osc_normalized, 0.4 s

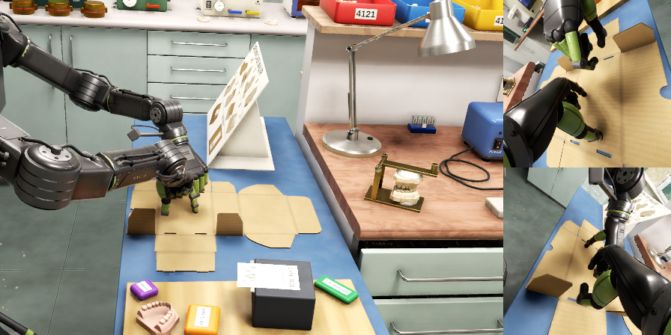R 482 -68 54, 3 13 -99, 18 98 13, 18, tips 17 23 107, 17 69 107, 6 43 74, -10 40 66, -21 39 60. L 525 29 16, 5 2 -100, -49 87 -1, 56, tips 15 3 125, 14 -92 126, 6 -44 73, -10 -41 65, -21 -39 59. Base. Camera 456 -1359 778, 15 89 -43, 99 -13 8

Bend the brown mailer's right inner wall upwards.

[0.166, -0.439, -0.007, -0.001, -0.007, -0.065, 0.64, 0.000, 0.000, 0.000, 0.000, 0.000, 0.000, 0.000, 0.000, 0.000, 0.000, 0.000, 0.000, 0.000, 0.000, 0.000, 0.000, -0.002, 0.000, 0.000, 0.000, 0.000, -0.17, 0.000, 0.000, 0.000, 0.000, 0.000, 0.000, 0.000, 0.000, 0.000, 0.000, 0.000, 0.000, 0.000, 0.000, 0.000, 0.000, 0.000, 0.000]
